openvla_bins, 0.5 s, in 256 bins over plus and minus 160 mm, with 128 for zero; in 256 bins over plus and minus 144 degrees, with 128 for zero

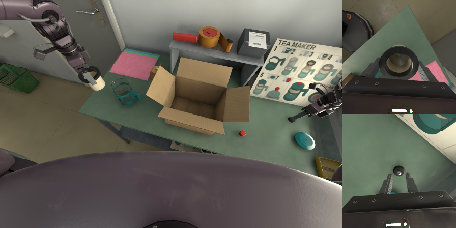R 671 11 654, 0 46 89, 92 -35 18, 32. L -366 -177 563, 0 45 89, -52 -76 38, 90. Base. Camera 1435, 0 -46 -89

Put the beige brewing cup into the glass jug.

128 128 128 128 128 128 74 207 112 121 128 137 146 188 128 128 128
